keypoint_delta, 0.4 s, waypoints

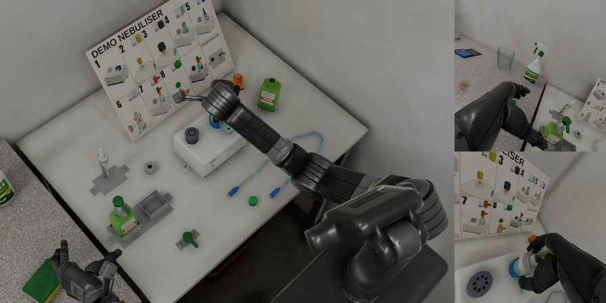R 27 1171 850, 1 100 6, 9 -6 99, 56, tips 14 11 124, 23 83 126, 6 83 126, -10 42 60, -22 40 54. L -244 1091 409, 10 57 81, 99 0 -12, 96, tips 15 12 123, 21 -106 124, 4 -106 125, -13 -107 122, -28 -104 102. Base. Camera 1322, 4 85 52, 100 -5 0

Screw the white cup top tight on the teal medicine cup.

R502499501562498518435502481t501500500i500501500r500498506l500499506 L502500500499499501499499501 B500500500
